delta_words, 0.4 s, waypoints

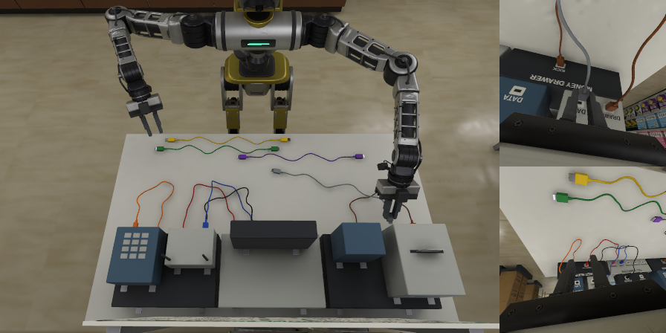R -348 885 577, 20 81 -55, 94 0 34, 28. L 442 924 279, 0 81 -58, 100 0 0, 17. Base. Camera 1864, -1 90 44, 100 1 0

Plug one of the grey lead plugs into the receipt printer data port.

R right 0 L left 2 down 3 near 8 tipaway 0 close 17
